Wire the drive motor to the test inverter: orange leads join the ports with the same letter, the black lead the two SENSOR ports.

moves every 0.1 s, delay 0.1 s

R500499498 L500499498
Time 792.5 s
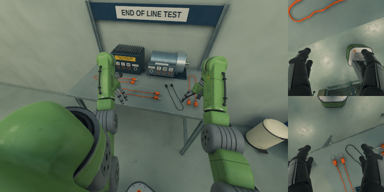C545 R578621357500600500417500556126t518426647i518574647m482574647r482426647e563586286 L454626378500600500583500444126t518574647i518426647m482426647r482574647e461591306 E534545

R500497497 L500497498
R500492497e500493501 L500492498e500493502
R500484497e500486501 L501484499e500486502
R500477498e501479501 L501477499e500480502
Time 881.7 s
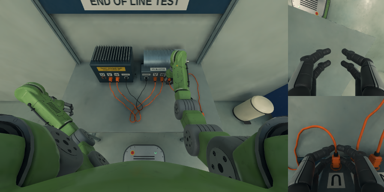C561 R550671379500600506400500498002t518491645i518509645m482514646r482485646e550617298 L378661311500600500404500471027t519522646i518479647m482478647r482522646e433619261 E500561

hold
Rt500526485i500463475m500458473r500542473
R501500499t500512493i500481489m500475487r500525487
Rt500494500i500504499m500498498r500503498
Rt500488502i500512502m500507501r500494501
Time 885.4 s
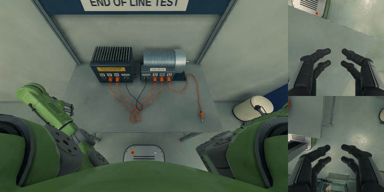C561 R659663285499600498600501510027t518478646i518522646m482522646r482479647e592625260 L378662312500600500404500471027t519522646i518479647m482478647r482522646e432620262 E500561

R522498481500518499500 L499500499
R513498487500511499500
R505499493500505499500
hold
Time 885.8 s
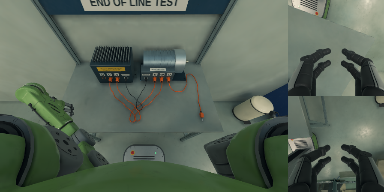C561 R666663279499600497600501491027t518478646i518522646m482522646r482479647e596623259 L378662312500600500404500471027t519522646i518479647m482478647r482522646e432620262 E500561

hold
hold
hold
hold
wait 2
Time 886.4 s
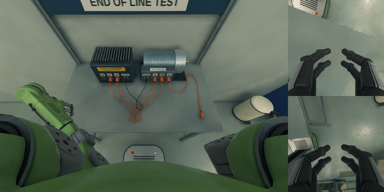C561 R666663279500600497600500491027t518478646i518522646m482522646r482479647e596623259 L378662312500600500404500471027t519522646i518479647m482478647r482522646e432620262 E500561

B501502500
B506509500
B514519500
B521529500
B528537500
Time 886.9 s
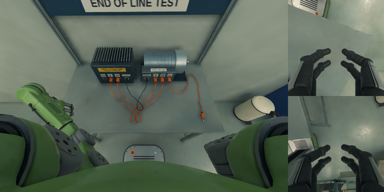C560 R665663280499600498600501491027t518478646i518522646m482522646r482479647e592623262 L377661312500600501404500471027t519522646i518479647m482478647r482522646e428621265 E500561

R494497504 B533544500
B537550500
B539554500
B541555500
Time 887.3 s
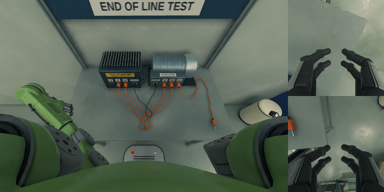C561 R666663279500600497600500491027t518478646i518522646m482522646r482479647e593623261 L378662312500600500404500471027t519522646i518479647m482478647r482522646e429620264 E500561

B541555499
B539553499
B536549500
B532543500
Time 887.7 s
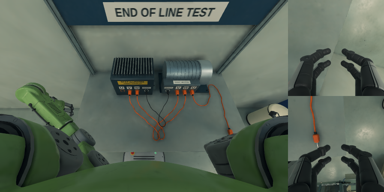C561 R666663279500600497600500491027t518478646i518522646m482522646r482479647e594623260 L378662312500600500404500471027t519522646i518479647m482478647r482522646e430620263 E500561

B527536500
B520527500
B513517500
hold
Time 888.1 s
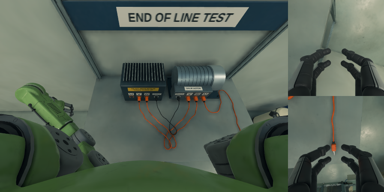C561 R667662278500600497600500491027t518478646i518522646m482522646r482479647e597623258 L379663311501600500404501471027t519522646i518479647m482478647r482522646e434620261 E500561

hold
hold
hold
hold
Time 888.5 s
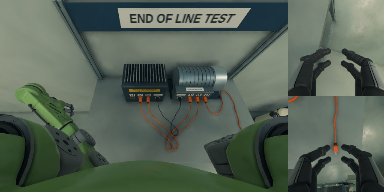C561 R666663279500600498600500491027t518478646i518522646m482522646r482479647e595623259 L378662312500600500404500471027t519522646i518479647m482478647r482522646e432620262 E500561

hold
hold
hold
hold
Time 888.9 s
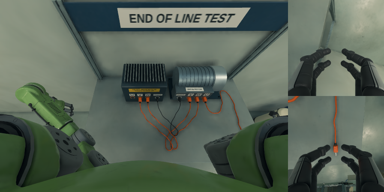C561 R666663279500600497600500491027t518478646i518522646m482522646r482479647e597623259 L378662312500600500404500471027t519522646i518479647m482478647r482522646e433620262 E500561

hold
R500505498
R498511498
R497520496
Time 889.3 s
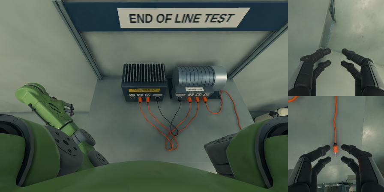C561 R666664279499600497600500491027t518478646i518522646m482522646r482479647e595624259 L378662312500600500404500471027t519522646i518479647m482478647r482522646e432621262 E500561

R497525495
R497523495
R498516496
hold
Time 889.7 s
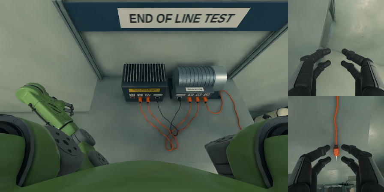C561 R665674277499600497600500491027t518478646i518521646m482522646r482479647e593627257 L378662312500600500404500471027t519522646i518479647m482478647r482522646e432620262 E500561

R499502499
hold
hold
R500503499
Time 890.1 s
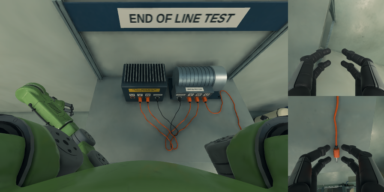C561 R665675277500600497600500491027t518478646i518521646m482522646r482479647e593627257 L378662312500600500404500471027t519522646i518479647m482478647r482522646e432620262 E500561

R500508499500499500500
R500514500
R500517500
R500517499
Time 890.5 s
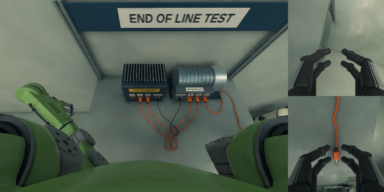C561 R665680278499600497600501492027t518478646i518521646m482522646r482479647e593627258 L378662312500600500404500471027t519522646i518479647m482478647r482522646e432620262 E500561

R500514499
R499511499
R499507499t500502500i500497500m500498500r500503500
R499504499t500505500i500495500m500495500r500505500
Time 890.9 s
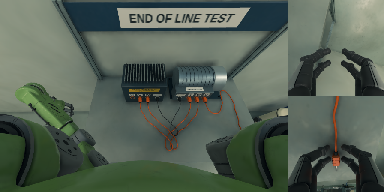C561 R665685277499600497600500492026t518479646i518521647m482521646r482479647e592628257 L378662312500600500404500471027t519522646i518479647m482478647r482522646e432620262 E500561

Rr500505500
Rt500505500i500495500m500495500r500506500
Rt500505500i500495500m500495500r500503500
Rt500504500i500495500m500500499r500500499
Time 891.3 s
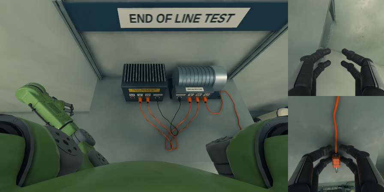C561 R665686278500600497600500492014t518485646i518515647m482517647r482483647e592628257 L378662312500600500404500471027t519522646i518479647m482478647r482522646e432620262 E500561

Rt500505500i500495500m500500499r500500499
Rt500503499i500495498m500493498r500508497
Rt500512494i500482491m500477491r500523491
R500496499t500522487i500468480m500462480r500538479
